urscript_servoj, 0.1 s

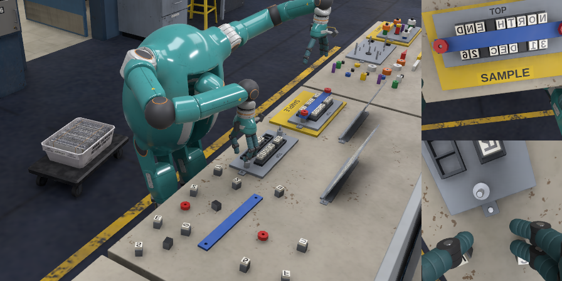R joints 87 50 -65 111 88 -93 83, 418 -98 90, 0 1 -100, 100 -8 0, 35, tips 0 -27 145, 12 25 147, -12 25 147. L joints -25 93 62 106 -76 114 -73, 276 517 248, 1 0 -100, 3 -100 0, 126, tips 0 75 145, 12 -74 147, -12 -74 147. Torso joints 470. Base. Camera 1284 -1199 954, -58 63 -51, 72 70 4
servoj([1.5218, 0.8778, -1.1310, 1.9343, 1.5419, -1.6304, 1.4469]) # right
rq_move(184) # right
set_thumb([0.000, -0.027, 0.145]) # right
set_index([0.012, 0.025, 0.147]) # right
set_middle([-0.012, 0.025, 0.147]) # right
servoj([-0.4297, 1.6264, 1.0901, 1.8566, -1.3273, 1.9886, -1.2665]) # left
rq_move(0) # left
set_thumb([0.000, 0.075, 0.145]) # left
set_index([0.012, -0.074, 0.147]) # left
set_middle([-0.012, -0.074, 0.147]) # left
set_torso([0.470])
set_base([0.000, 0.000, 0.0000])

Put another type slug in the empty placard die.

servoj([1.4582, 1.0382, -1.0975, 1.9891, 1.5588, -1.6235, 1.5066]) # right
set_thumb([0.000, -0.026, 0.145]) # right
set_index([0.012, 0.025, 0.146]) # right
set_middle([-0.012, 0.025, 0.146]) # right
servoj([-0.4301, 1.6273, 1.0890, 1.8573, -1.3277, 1.9879, -1.2659]) # left
set_base([0.000, 0.000, -0.0002])
